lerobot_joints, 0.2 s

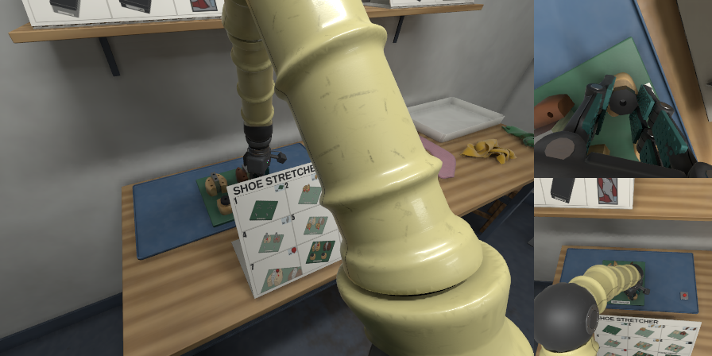R joints 139 -1 -16 111 22 -32 109, 681 -350 76, 0 0 -100, -65 76 0, 31. Torso joints 580. Base. Head -31 39. Camera 123 -45 639, 66 -40 -63, -51 -86 0
{"j1.pos": 139.5, "j2.pos": -1.5, "j3.pos": -16.1, "j4.pos": 111.4, "j5.pos": 22.5, "j6.pos": -31.5, "j7.pos": 108.7, "grip.pos": 28, "t1.pos": 579.8, "forward.pos": 0.0, "left.pos": 0.0, "turn_left.pos": 0.0, "pan.pos": -30.9, "tilt.pos": 39.3}

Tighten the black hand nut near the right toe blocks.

{"j1.pos": 139.0, "j2.pos": -2.8, "j3.pos": -17.2, "j4.pos": 111.3, "j5.pos": 26.0, "j6.pos": -32.2, "j7.pos": 113.9, "grip.pos": 19, "t1.pos": 579.8, "forward.pos": 0.0, "left.pos": 0.0, "turn_left.pos": 0.0, "pan.pos": -30.9, "tilt.pos": 39.3}
